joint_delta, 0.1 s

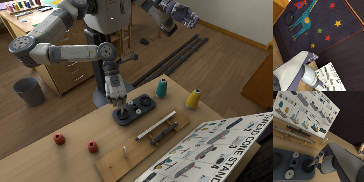R joints 49 70 -53 116 38 -81 76, 538 -392 95, 7 -3 -100, 84 -53 7, 0, tips 12 35 124, 17 55 126, 6 44 70, -10 41 62, -22 41 56. L joints 46 20 -40 134 2 -85 140, 544 22 348, 62 -78 -2, -76 -61 22, 96, tips 15 12 123, 21 -106 124, 4 -106 125, -13 -107 122, -28 -104 102. Torso joints 663. Base. Camera 837 -660 601, -44 53 -73, 76 65 2

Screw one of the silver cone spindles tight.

R501499500500500499500500t505506498i499495498m500500500r500500500l501500499 L500501500500500500500500
